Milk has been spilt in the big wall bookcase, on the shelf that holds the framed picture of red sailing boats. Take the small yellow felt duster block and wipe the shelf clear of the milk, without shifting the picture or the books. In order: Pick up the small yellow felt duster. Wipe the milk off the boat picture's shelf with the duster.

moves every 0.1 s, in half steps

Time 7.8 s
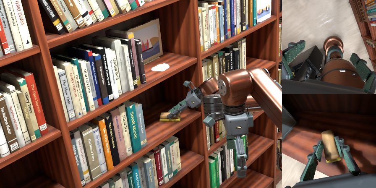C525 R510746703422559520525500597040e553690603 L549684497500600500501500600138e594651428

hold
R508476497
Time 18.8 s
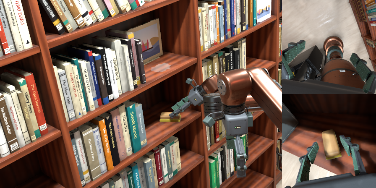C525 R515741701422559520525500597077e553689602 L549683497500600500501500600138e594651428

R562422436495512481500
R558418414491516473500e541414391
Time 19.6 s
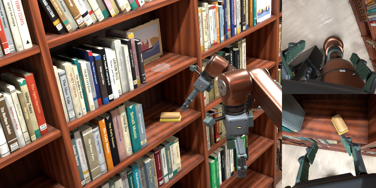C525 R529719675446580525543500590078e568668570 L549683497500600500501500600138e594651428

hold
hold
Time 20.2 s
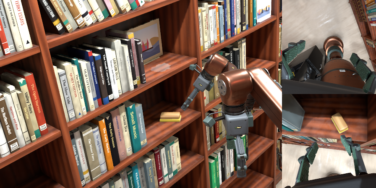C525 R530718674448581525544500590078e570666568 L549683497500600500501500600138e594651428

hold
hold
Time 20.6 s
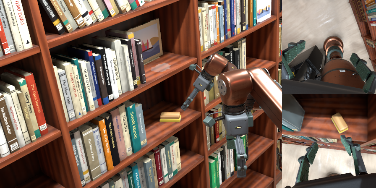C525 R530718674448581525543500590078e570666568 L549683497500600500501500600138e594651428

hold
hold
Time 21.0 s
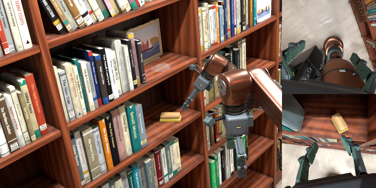C525 R530718674448581525543500590078e570666568 L549683497500600500501500600138e594651428

hold
hold
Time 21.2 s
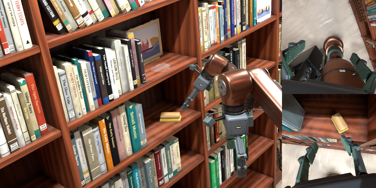C525 R530718674448581525543500590078e570666568 L549683497500600500501500600138e594651428

done
